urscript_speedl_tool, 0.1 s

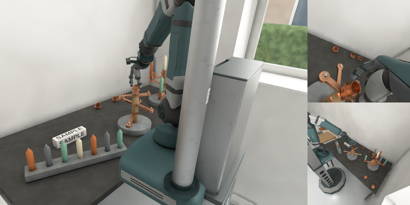R -65 343 986, 0 100 0, -36 0 93, 11, tips -1 28 125, 31 64 126, 7 45 70. Base. Camera 1342, 3 40 92, 100 -7 0

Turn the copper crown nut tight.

speedl(in_tool([0.000, 0.000, 0.000, 0.00, 0.00, 0.00]), a=5)
rq_move(255)
set_thumb([0.026, 0.029, 0.000])
set_index([-0.023, -0.027, -0.001])
set_middle([0.000, 0.000, 0.000])
set_base([0.000, 0.000, 0.00])
